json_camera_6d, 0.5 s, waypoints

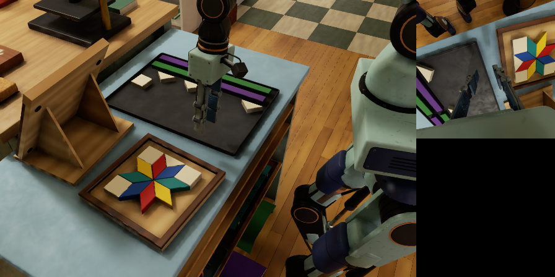R -5 -47 912, -8 78 62, -53 50 -69, 42. Base. Camera 689, 0 -72 -70
{"arm": {"position": [-0.005, -0.047, 0.912], "rotation": [0.847, 0.380, -0.372, -0.526, 0.495, -0.691], "gripper": 0.042}, "base": [0.000, 0.000, 0.000]}

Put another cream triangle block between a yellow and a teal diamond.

{"arm": {"position": [0.110, -0.120, 1.014], "rotation": [0.870, 0.351, -0.346, -0.492, 0.602, -0.629], "gripper": 0.042}, "base": [0.000, 0.000, 0.000]}
